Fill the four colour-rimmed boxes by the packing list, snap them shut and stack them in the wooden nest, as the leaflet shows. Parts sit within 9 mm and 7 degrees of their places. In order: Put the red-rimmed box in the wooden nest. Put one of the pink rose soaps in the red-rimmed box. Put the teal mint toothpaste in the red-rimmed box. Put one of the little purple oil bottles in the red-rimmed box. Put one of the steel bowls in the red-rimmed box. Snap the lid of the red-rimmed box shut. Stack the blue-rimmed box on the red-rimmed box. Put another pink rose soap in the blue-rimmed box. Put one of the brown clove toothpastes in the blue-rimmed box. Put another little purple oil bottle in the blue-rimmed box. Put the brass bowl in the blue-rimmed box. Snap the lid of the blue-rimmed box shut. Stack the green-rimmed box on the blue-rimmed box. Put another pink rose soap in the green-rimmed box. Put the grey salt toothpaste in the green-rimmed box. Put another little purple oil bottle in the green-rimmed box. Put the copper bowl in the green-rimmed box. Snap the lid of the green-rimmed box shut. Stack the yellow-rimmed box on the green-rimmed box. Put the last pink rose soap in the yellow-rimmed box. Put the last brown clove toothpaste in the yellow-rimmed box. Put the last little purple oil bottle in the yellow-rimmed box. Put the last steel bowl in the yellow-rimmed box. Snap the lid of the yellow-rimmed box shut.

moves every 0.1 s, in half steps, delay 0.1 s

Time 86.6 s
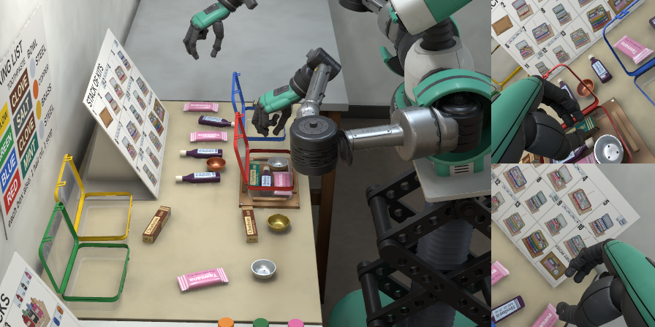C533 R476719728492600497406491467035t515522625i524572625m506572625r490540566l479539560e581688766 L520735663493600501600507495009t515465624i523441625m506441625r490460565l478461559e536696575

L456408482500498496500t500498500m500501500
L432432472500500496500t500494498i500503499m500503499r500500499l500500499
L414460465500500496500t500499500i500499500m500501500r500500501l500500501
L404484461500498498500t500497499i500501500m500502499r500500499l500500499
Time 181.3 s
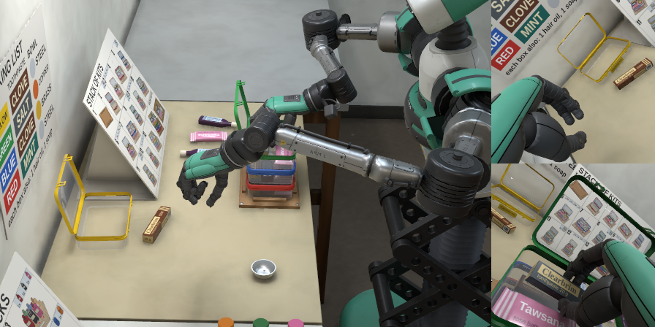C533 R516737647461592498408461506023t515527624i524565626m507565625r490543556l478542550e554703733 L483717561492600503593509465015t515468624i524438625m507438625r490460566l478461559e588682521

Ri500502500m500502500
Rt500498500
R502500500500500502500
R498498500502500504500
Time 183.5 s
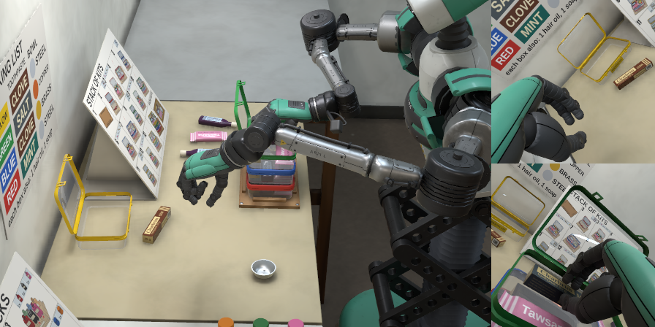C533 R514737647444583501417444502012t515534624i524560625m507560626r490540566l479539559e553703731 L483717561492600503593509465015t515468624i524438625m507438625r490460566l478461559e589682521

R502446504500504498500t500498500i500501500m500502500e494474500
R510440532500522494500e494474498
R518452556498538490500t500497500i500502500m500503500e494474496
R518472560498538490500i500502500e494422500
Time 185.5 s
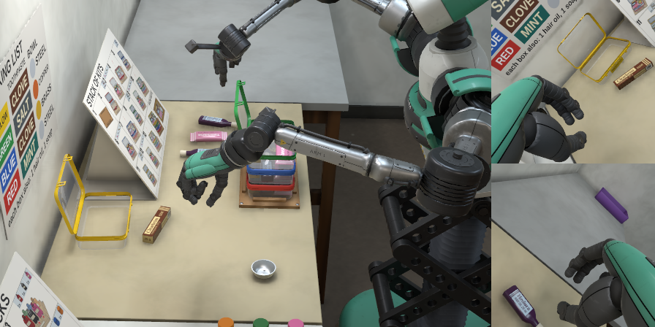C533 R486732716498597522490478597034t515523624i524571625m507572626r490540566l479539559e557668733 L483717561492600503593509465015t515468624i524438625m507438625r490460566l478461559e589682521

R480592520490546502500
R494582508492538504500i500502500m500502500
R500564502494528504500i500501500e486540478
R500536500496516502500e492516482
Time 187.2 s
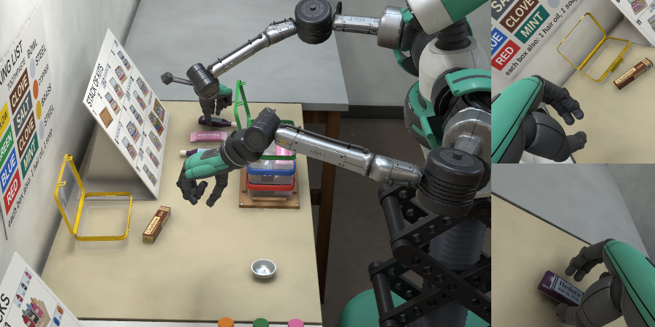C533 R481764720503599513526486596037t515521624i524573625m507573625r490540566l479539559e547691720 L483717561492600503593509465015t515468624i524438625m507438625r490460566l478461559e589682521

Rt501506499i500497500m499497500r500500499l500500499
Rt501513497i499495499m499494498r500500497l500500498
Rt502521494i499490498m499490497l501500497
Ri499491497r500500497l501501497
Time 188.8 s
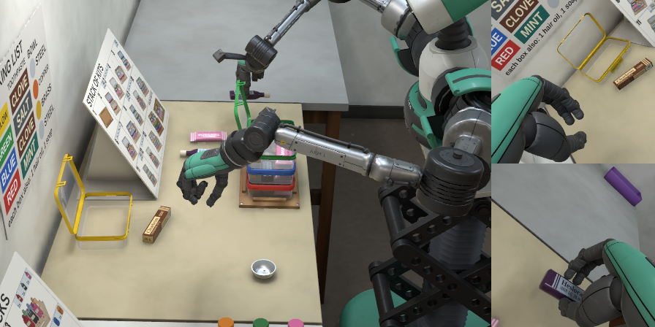C533 R505742719493599513482486597025t515528624i524567625m507567625r490541557l478541552e567672749 L483717561492600503593509465015t515468624i524438625m507438625r490460566l478461559e589682521

R562462430500456502500
R544466412500454502500
R528470404498454500500e490472480
R516472400498454500500
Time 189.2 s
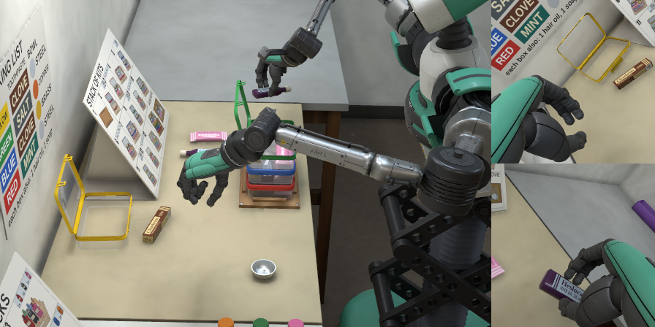C533 R519734705487599509451485586025t515528624i524567625m507567625r490543556l478542551e574668753 L483717561492600503593509465015t515468624i524438625m507438625r490460566l478461559e589681521

R508474398498454502500
R502478396496454502500
R498480396496454502500e472482458
R494482396496454502500e474478454
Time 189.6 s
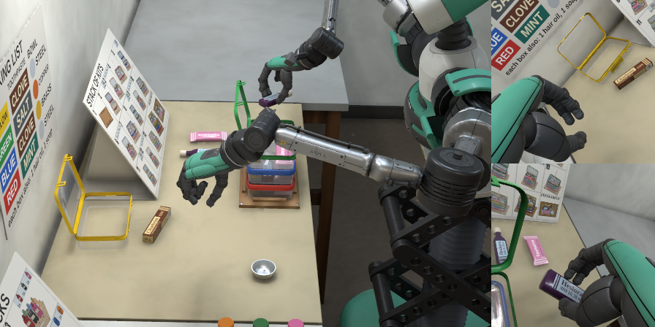C533 R522728683484599503425486564025t515528624i524567625m507567625r490543556l478542551e569663746 L483717561492600503593509465015t515468624i524438625m507438625r490460566l478461559e589682521

R492482394496454502500e476480458
R492482394496454500500
R492484396496454500500
R490488400494456502500e478496460
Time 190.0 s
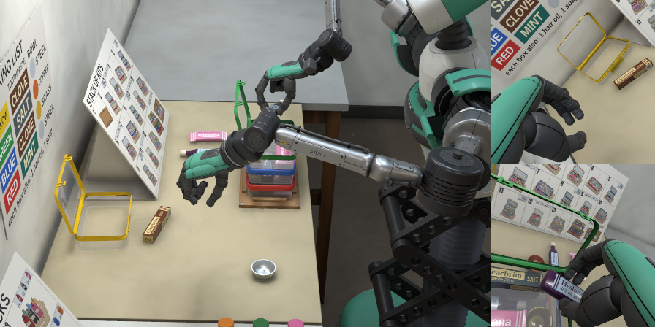C533 R521725660483599495408486536025t515528624i524567625m507567625r490543556l478542551e563659736 L483717561492600503593509465015t515468624i524438625m507438625r490460566l478461559e589682521

R490494406494458502500
R488508430496464500500
R486524458496472500500
R488522482496482500500
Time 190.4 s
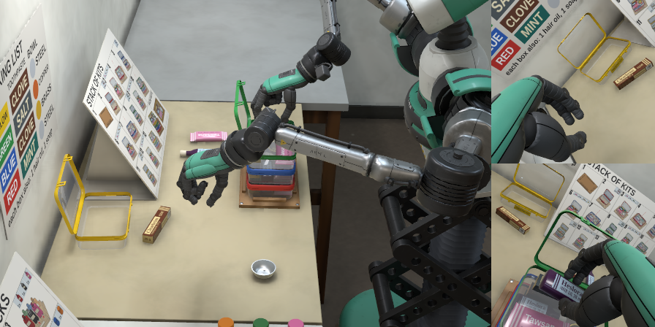C533 R519724641486598488401486507025t515528624i524567625m507567625r490543556l478542551e558659728 L483717561492600503593509465015t515468624i524438625m507438625r490460566l478461559e589682521

hold
hold
hold
R504506500498504502500
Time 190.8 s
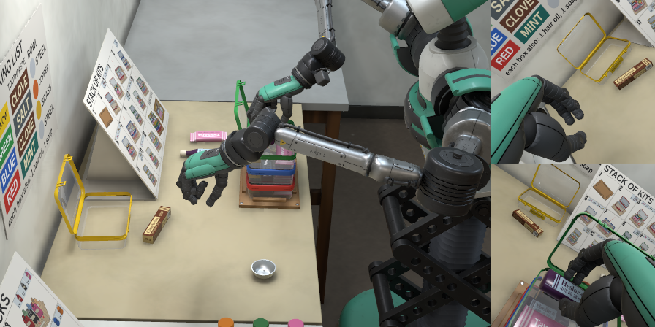C533 R518727638487598486401486499025t515528624i524567625m507567625r490543556l478542551e557662729 L483717561492600503593509465015t515468624i524438625m507438625r490460566l478461559e589682521

R506512500496506502500
R506514500
R502514500498502500500
R500520500
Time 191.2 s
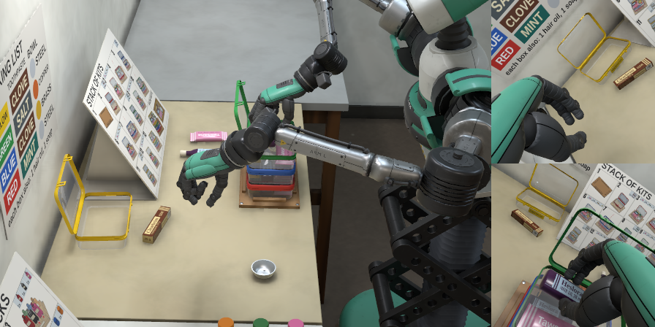C533 R519729638485598484401486502025t515528624i524567625m507567625r490543556l478542551e557663729 L483717561492600503593509465015t515468624i524438625m507438625r490460566l478461559e589682521

R500526500
R500528500e494506492
R500526500
R502520500
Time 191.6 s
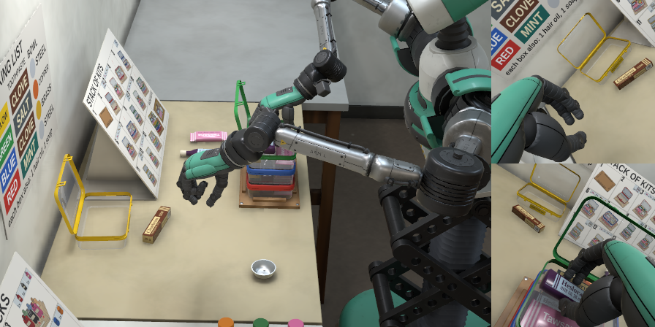C533 R519734638486598484401486503025t515528624i524567625m507568625r490543556l478542551e555665728 L483717561492600503593509465015t515468624i524438625m507438625r490460566l478461559e589682521

R502516500t502515496i499493499m499492497
R500516500502500498500t501505499i500498500m500497499
Rt500499500i500500499m501500500
R500512500t500498500i500501499m500501500
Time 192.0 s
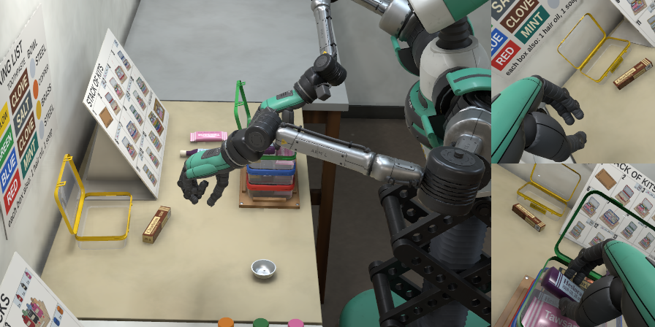C533 R519736638485597484401485503025t515528624i524568625m507569625r490543556l478542551e555666727 L483717561491600503593509465015t515468624i524438625m507438625r490460566l478461559e589681521

Rt500498500i500501500m500501500
Rt500498500i500502500m500502500
Rt500497500i500503500m500504500
Ri500502500
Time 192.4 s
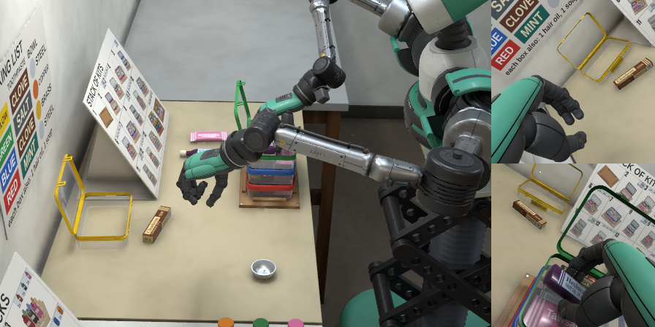C533 R519737638486598484401486503030t515525624i524570625m507570625r490543556l478542551e554666727 L483717561492600503593509465015t515468624i524438625m507438625r490460566l478461559e589682521

Rt500498500i500500501
Rt500498500r500499502l500499501
R500496500i499500500
R502490500i500501500l500499501
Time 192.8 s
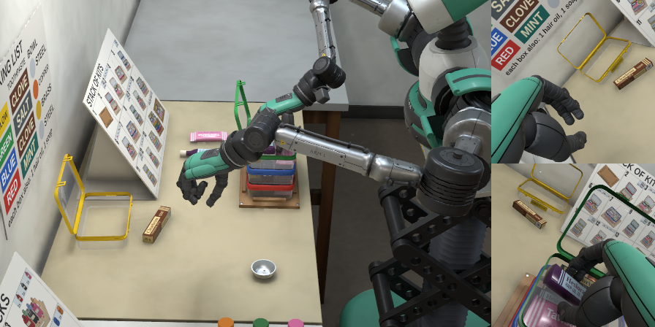C533 R519737638486598484401486503035t515523624i524571625m507574625r490542557l478541551e554666727 L483717561492600503593509465015t515468624i524438625m507438625r490460566l478461559e589681521

R502484502i500501500m499499500r500500502l501498503
R500476502r500498506l501499505
R500472500l501499504
R500480498t500499500r500499505
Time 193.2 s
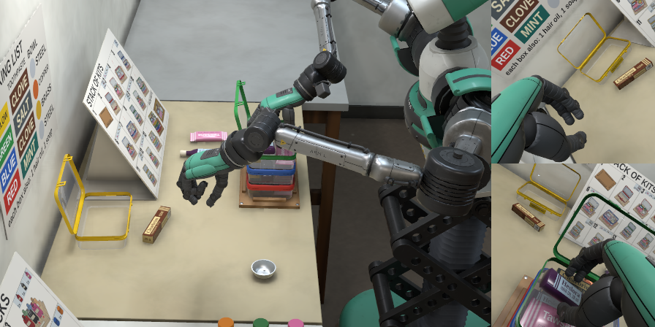C533 R519733638486598484401486503036t515522624i524572625m506573625r490541562l478539556e555665728 L483717561492600503593509465015t515468624i524438625m507438625r490460566l478461559e589681521

Rr500500502l500500502
Rr500500502
Rl500500502
R502502502498500500500i500501500m500501500r500500501
R502508504492496500500l501500501
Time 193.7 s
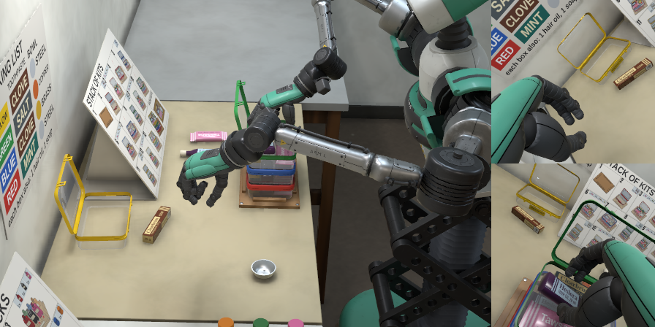C533 R519732638486598484401486503036t515521624i524572625m506573625r490540565l478539558e556664728 L483717561492600503593509465015t515468624i524438625m507438625r490460566l478461559e589681521

R500514508488492500500
R500516506490492500500
R502516502t500502501i500497500m500497500
R500510500500500500500t500507501i500492500m500492500
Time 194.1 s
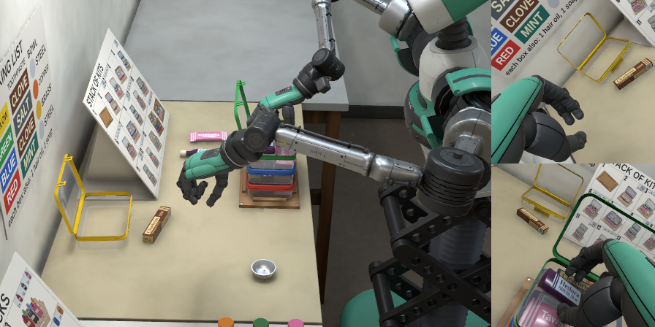C533 R519734639487597477401486499037t515521624i524573625m506573625r490540566l479539559e557667733 L483717561492600503593509465015t515468624i524438625m507438625r490460566l478461559e589681521

R500506500t501501500i500499500m500499500e500494496
Rt501509498i499496499m500496499r500500499l500500499
Rt500501500i500499500m500496500r500500501l500500501
R500498500t500498500i500501500
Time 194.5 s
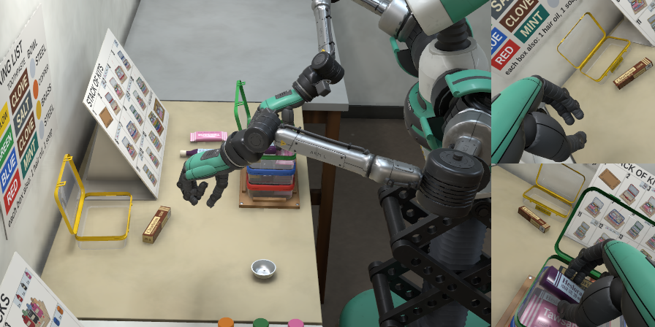C533 R519736639487597477401486499029t515525624i523569625m506569625r490540566l479539559e557667732 L483717560492600503593509465015t515468624i524438625m507438625r490460566l478461559e588682521

Rt500505499i500498500m500499499r500500499l500500501
Rt501515496i499494499m500497498r500500497l500500498
R500496502510502500500t502523493i499490497m500493496l501500497
R498492504520504500500t502519494r500500497
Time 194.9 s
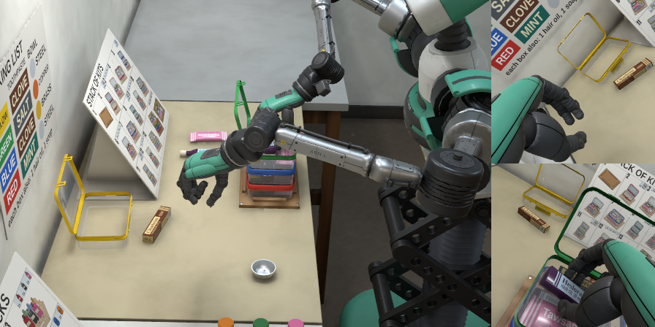C533 R519736639487597477401486499026t515527624i523568625m506568625r490540565l479539559e557667732 L483717561492600503593509465015t515468624i524438625m507438625r490460566l478461559e588682521

R498494500526508500500t502519494i499489497m500490496r500500497l501501497
R500502496530508500500i499490498m499490497r500500497
R500508494528506500500r500500497l500500498
R500510496520506500500r500500497l500500498
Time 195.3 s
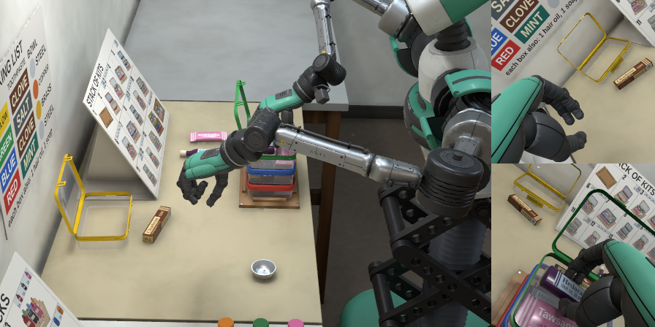C533 R519736640486599496401486501025t515528624i524567625m507567624r490540561l479540555e554663723 L483717561492600503593509465015t515468624i524438625m507438625r490460566l478461559e588682521

R502508498512504500500
Rt502520494r500501498l500501498
hold
R500498500
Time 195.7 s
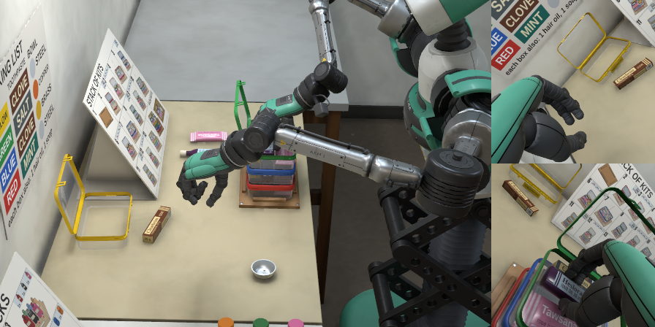C533 R519737640486599506401486503025t515528624i524567625m506567625r490540558l479540553e552662717 L483717561492600503593509465015t515468624i524438625m507438625r490460566l478461559e588682521

Rr499501499l500501499
hold
Rt501510498i499495499m500495499
R496500500t500499500i500499500m500499500r501499501l500499501
R496498502i500501500m500501500
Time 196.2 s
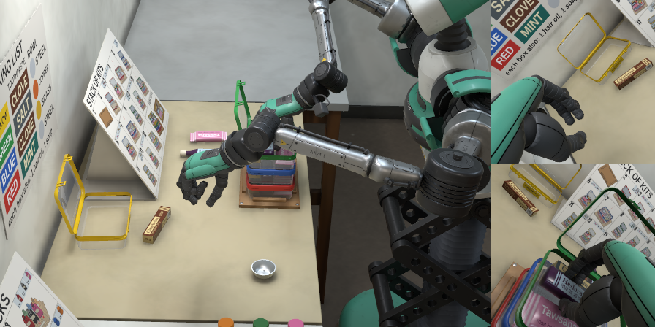C533 R519737640486599506401486503026t515527624i523568625m506567625r490541557l478542552e552662717 L483717561492600503593509465015t515468624i524438625m507438625r490460566l478461559e588682521

Rt500499500i500502500m500502500
R500492500t500499500i500503500m500503500
R500488500t500498500i500503500m500503500e504490502
R500480500t500497500i500503500e506486504
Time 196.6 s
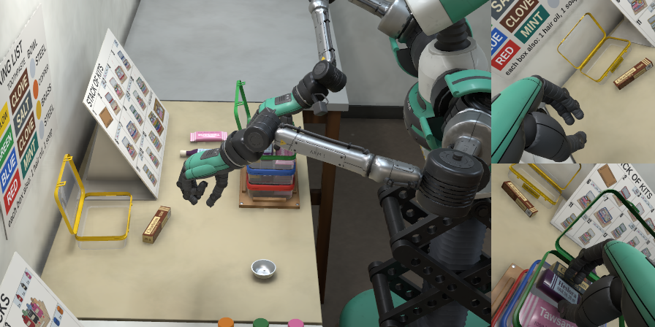C533 R518736640486599506401486503030t515525624i524570625m506570625r491540558l478540553e552662717 L483717561492600503593509465015t515468624i524438625m507438625r490460566l478461559e588682521

R502472500t500497500m500502500r499500503l501499503e508484506
R502476500r499499504l501499504
R500488500l500499502
Rt500499500r500500502l500500502
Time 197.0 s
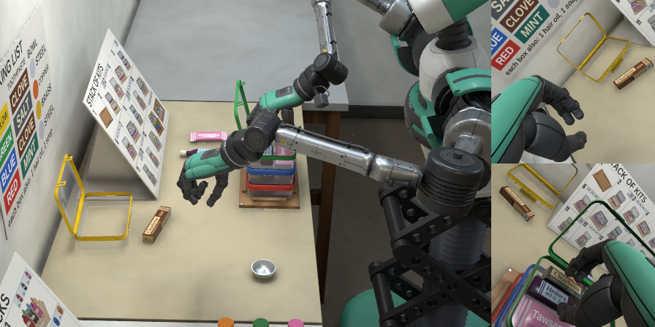C533 R518732640486599506401486503036t515522624i524573625m506572625r490540561l479539556e554660718 L483717561492600503593509465015t515468624i524438625m507438625r490460566l478461559e589682521

Rr500500502l500500502
Rr500500502
R504484500r500500502l500500502
R508460500498500500500r500500502
R514434502t500501500i500499500m500499500r500501502
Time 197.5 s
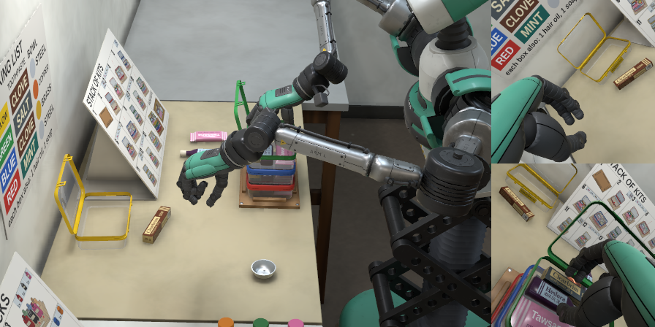C533 R518731640486599506401486503036t515521624i524573625m506572625r490540564l478539558e554659718 L483717561492600503593509465015t515468624i524438625m507438625r490460566l478461559e589682521

R522412502t501506499i500496499m500497499r500501500l501500500e526464516
R524398504t500501500i500499500m500499500r500500501l501500501e532458516
R520396506t501505499i500497499m500497499r500500499l501500500e532462516
R500402512500496498500t500499501i500499501m500499501r500500501l500500501e530472522
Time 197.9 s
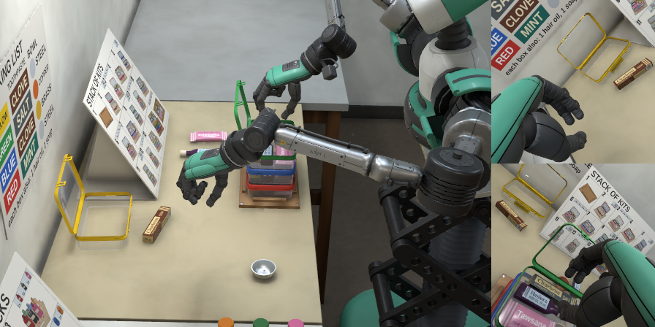C533 R522713640486599505401486503031t515525624i524570625m506571625r490540565l479539559e559652722 L483717561492600503593509465015t515468624i524438625m507438625r490460566l478461559e589682521

R472412522500492498500t500502500i500499500m500499500r500501500l500500499
R454434530500482498500t500508499i500496499m500496499r500501498l500500498
R446462530500466496500t500501500i500499500m500499500r500500501l500499500
R444482528498454494500t500503500i500498500m500498500r500500499l500500499
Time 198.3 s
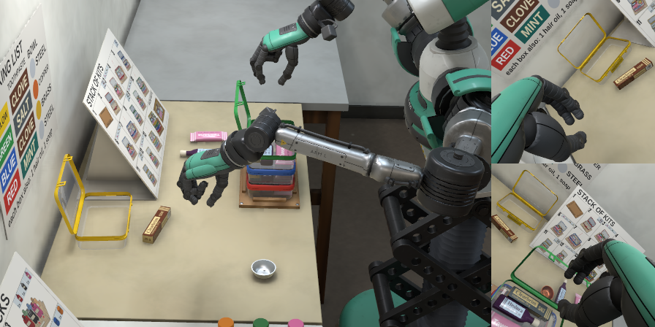C533 R518695644486599505401487496026t515527624i523568625m506568625r490541565l479539558e565650728 L483717561492600503593509465015t515468624i524438625m507438625r490460566l478461559e589682521

R442492526498450494500t500496501i500501501m500501501r500499501l500500501
R442500526500448496500
R442506526500448498500r500500501e500538530
R444514526500450496500t500499500i500499500m500499500e494536518
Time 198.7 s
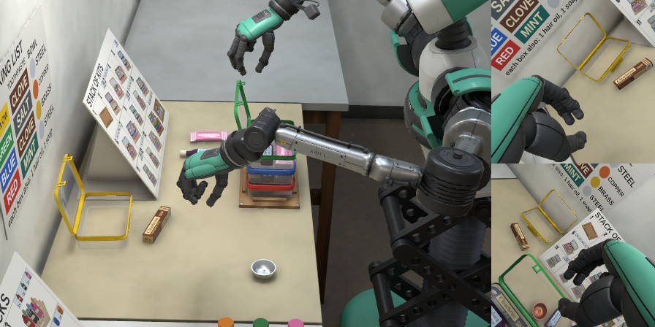C533 R505692650490600500408491461026t515527624i524568626m506568625r490540566l479539559e565659738 L483717561492600503593509465015t515468624i524438625m507438625r490460566l478461559e589682521

R446522524500450496500
R450532520500450496500t500501500
R456540518502448496500
R464548514504448496500i500498500m500499500
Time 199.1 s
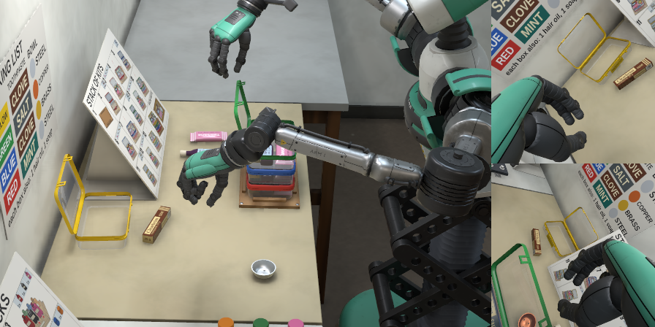C533 R494697654494600497429494430026t515526624i524567626m506567625r490540566l479539559e562668741 L483717561492600503593509465015t515468624i524438625m507438625r490460566l478461559e589682521

R472554512504450496500t500506499i500496499m500497499r500500499l500500499
R480556508504450496500t500501500i500499500m500499500r499500500l501500500
R484558506504448498500t500505499i500498499m500498499r500500499
R488570504502458498500t500499500i500501500m501500500r500500501l500500501e480534476
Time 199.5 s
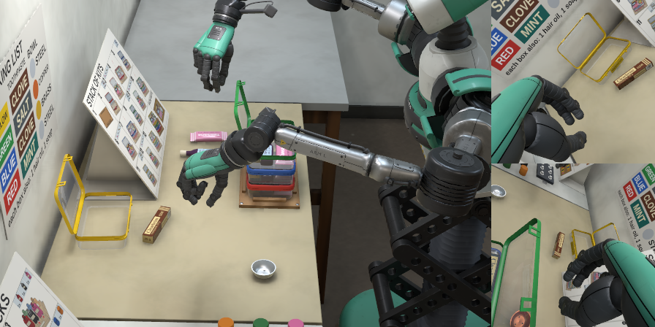C533 R487709657499600499464498407020t515530624i524564625m506565625r490540566l479539559e555680735 L483717561492600503593509465015t515468624i524438625m507438625r490460566l478461559e589682521

R492590502502476498500t500504500i500498500m500498500r500500499l500500499e488536488
R494602502502490500500t500498501i500502501m500501501r500500501l500500501e494542498
R498604502t500505499i500498499m500498499r500500499l500500499e498544504
R500600502t500499500i500499500m500499500r500500501l500500501e502542506
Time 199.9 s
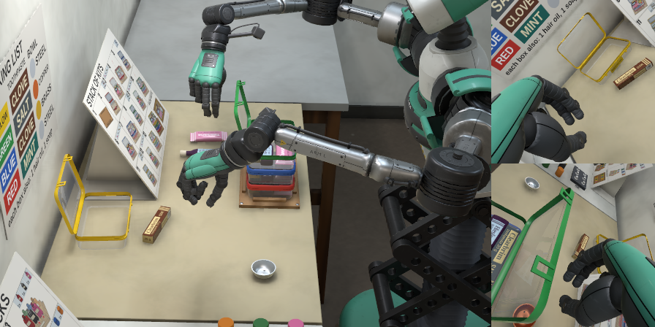C533 R485729658500600500480500402018t515531624i524564625m506564625r490540566l479539559e553688734 L483717561492600503593509465015t515468624i524438625m507438625r490460566l478461559e589682521

R500598500t500502500i500498500r500500499e500540502
R500586500t500498501i500500501r500500501
R500568500t500502500i500499500m500499500r500501500
R500542500t500508498i500496499m500496499r500500498l501500498
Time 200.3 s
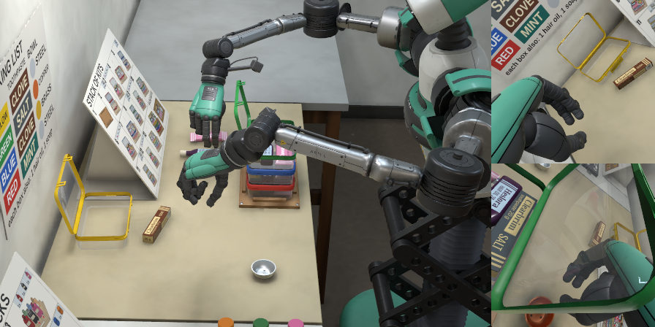C533 R485747658500600500480500402016t515532624i524563625m506563625r490540566l478539560e553695734 L483717561492600503593509465015t515468624i524438625m507438625r490460566l478461559e589682521

R502518500t500499500i500499500m500499500r500499500l501500500
Rr500500501
Ri500502501r500500501l500500501
Ri500501500
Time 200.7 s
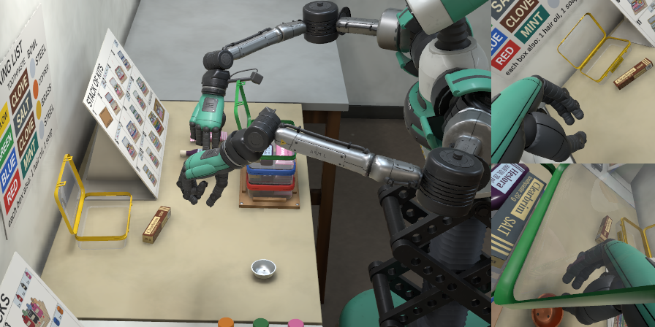C533 R485753658500600499479499402013t515533624i524561625m506561625r490540566l479539559e553697733 L483717561492600503593509465015t515468624i524438625m507438625r490460566l478461559e589682521

R500510500
R500530502502500500500
R500542502
R500542502
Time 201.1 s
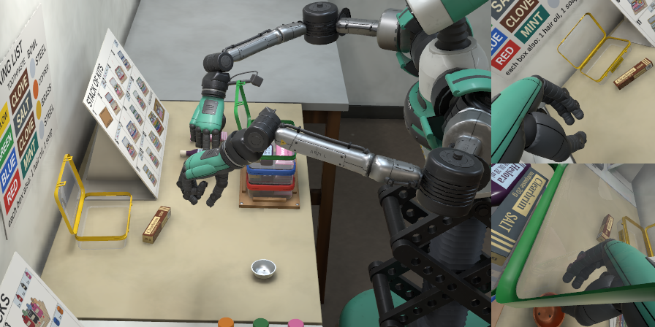C533 R485755658500600500479500402016t515531624i524562625m506562625r490540566l479539560e553698733 L483717561492600503593509465015t515468624i524438625m507438625r490460566l478461559e589682521

R500534502
R500528500e498506494
R500518500t500504500i500495500m500496500
R500510500
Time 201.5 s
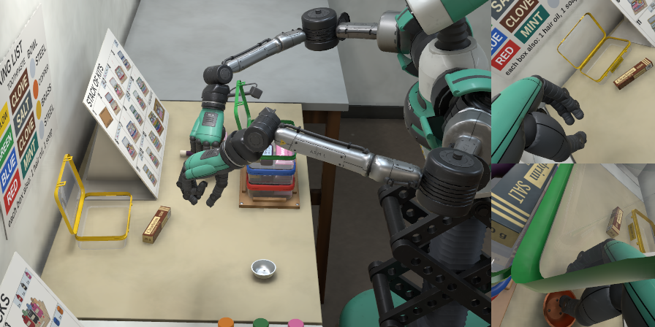C533 R485764658500600500479500402016t515531624i524562625m506562625r490540566l479539560e553702732 L483717561492600503593509465015t515468624i524438625m507438625r490460566l478461559e589682521

Rt500504500i500495500m500496500
R500502500t500504500i500495500m500496500
Rt500504500i500495500m500496500
Rt500504500i500495500m500496500
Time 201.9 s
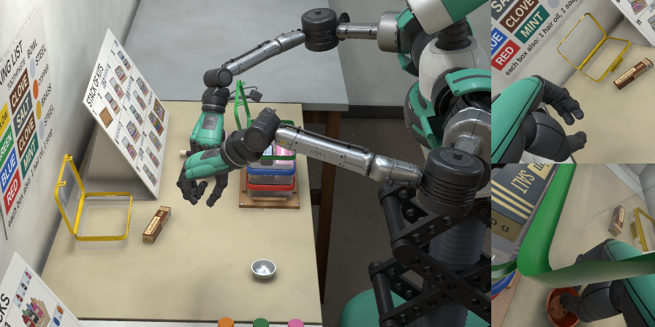C533 R485765658500600500479500402006t515536624i524556626m506557625r490540566l479539560e553702732 L483717561492600503593509465015t515468624i524438625m507438625r490460566l478461559e589682521

Rt500499500i500498500m500496500
R500492500t500503499i499498499m500499500
R500478500t501509497i499496498m500498498r500500498l500500498
R500458504500504500500t501514495i498494497m500496497r500500497l501500497
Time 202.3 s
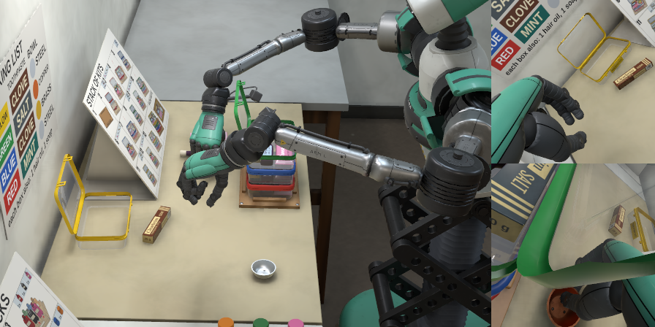C533 R485765658500600500479500402001t515537624i524553626m506553625r490540566l479539560e553702732 L483717561492600503593509465015t515468624i524438625m507438625r490460566l478461559e589682521

R500440510500510500500t501513495r500500497
R496434530498520500500i499494498m499495498r500500497l501501497
R490444560498530500500r500500497e528468548
R484456584498536500500r500500497l500500498e534470554
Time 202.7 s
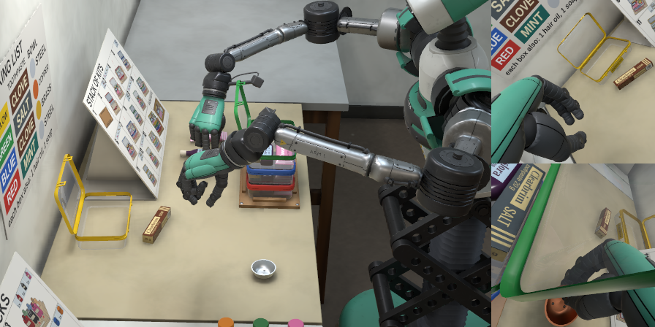C533 R485753661500600500472500404000t515540623i523552625m506553624r490540562l479539556e555697736 L483717561492600503593509465015t515468624i524438625m507438625r490460566l478461559e589682521

R482460594498538502500t501509497r500500497l500500498e538476554
R490462594498538500500t502511496l500500498e544480554
R500460592498538500500t502510497i498495498r500501497l500501498e554480556
R524460582498538502500t502511496i498494498l500501498e562480558
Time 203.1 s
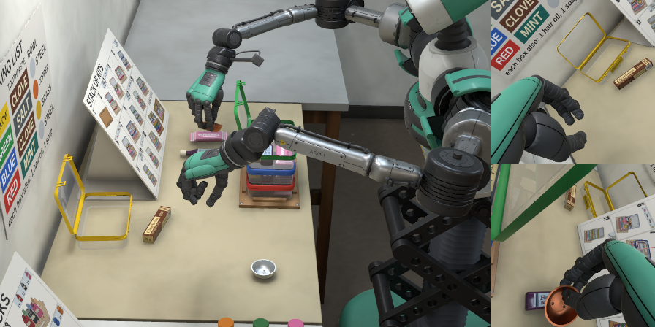C533 R481745680499600499446498416000t515540623i524551625m506553624r490540559l479540553e563692748 L483717561492600503593509465015t515468624i524438625m507438625r490460566l478461559e589682521

R550456566498538502500
R572458544498538502500t502512496r499501499l500501499
R588464520498538500500
R592468494500538500500
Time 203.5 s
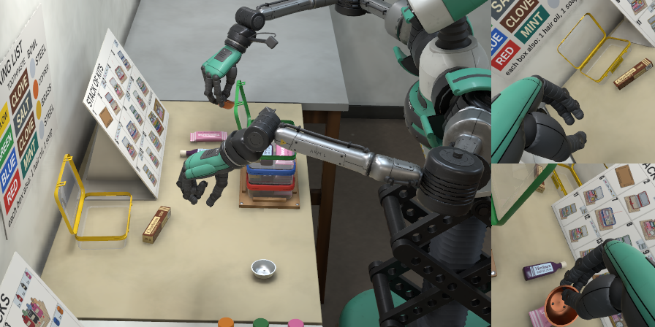C533 R490736694496600497425496434000t515540623i524551625m506553624r490541557l478541552e579688761 L483717561492600503593509465015t515468624i524438625m507438625r490460566l478461559e589681521

R590468474500538500500m500495497r500502499
R582466456500538502500
R570466438500538502500
R556468422500538500500e454472478
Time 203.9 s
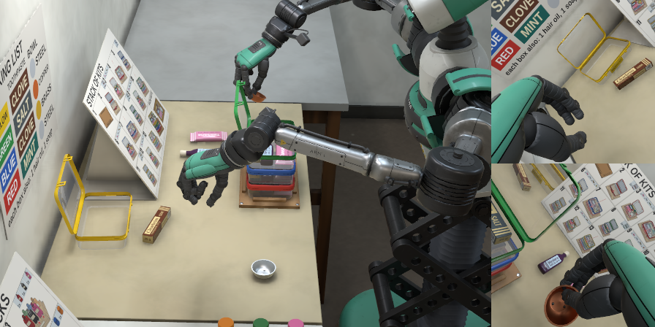C533 R509729690494600497409494458000t515540624i524552625m506553624r490543556l478541551e590686766 L483717561492600503593509465015t515468624i524438625m507438625r490460566l478461559e589681521

R540472410500538500500e422460456
R530476406500538502500
R526480406500536502500
R522498424500532502500
